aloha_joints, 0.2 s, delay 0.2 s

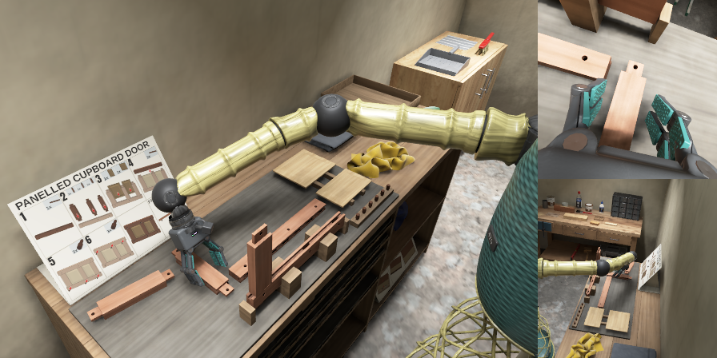R joints 89 12 73 55 -53 -87 -114, 852 45 49, -44 23 -86, 47 88 -1, 75. Torso joints 682. Base. Camera 541 715 918, 17 -77 -61, -98 -21 0
[1.551, 0.208, 1.268, 0.964, -0.917, -1.513, -1.991, 0.67, 0.682, 0.000, 0.000, 0.000]

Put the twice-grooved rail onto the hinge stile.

[1.545, 0.217, 1.278, 0.985, -0.931, -1.497, -1.974, 0.67, 0.679, 0.000, 0.000, 0.000]
